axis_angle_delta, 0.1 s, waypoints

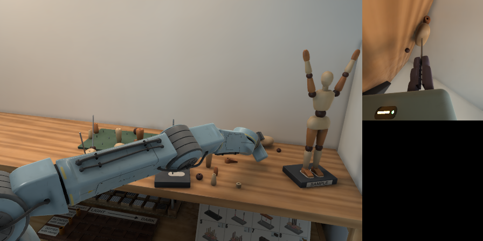R 819 -471 72, 90 -26 -34, 43 57 70, 3. Camera -297 -430 541, 91 22 -34, 24 -97 2

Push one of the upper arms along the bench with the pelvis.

position: 0.1 0.1 0.5; rotation: -0.16 -0.99 0.06 0.2; gripper: 0.0
